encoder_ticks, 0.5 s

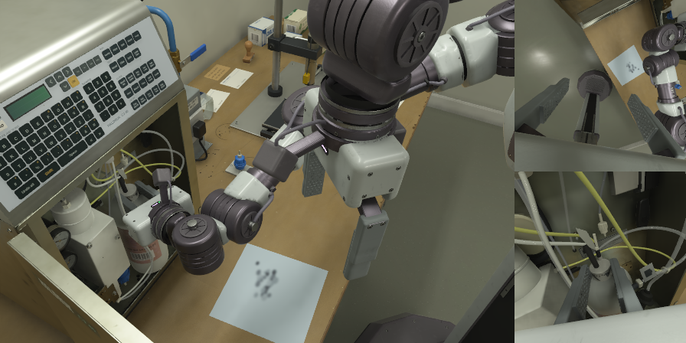R joints 68 12 -92 48 20 -96 -89, 751 -303 231, 46 -86 -21, -88 -47 -1, 33. L joints 137 4 -118 80 -78 50 159, 513 42 465, 0 0 -100, 0 -100 0, 104. Torso joints 805. Camera 673 290 817, -21 -69 -70, -96 28 1
2816,2189,1006,2599,2281,958,1036,33,3611,2092,708,2954,1164,2619,3862,104,805

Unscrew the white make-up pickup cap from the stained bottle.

2808,2235,969,2674,2290,1001,1043,0,3608,2086,702,2944,1165,2623,3855,104,805
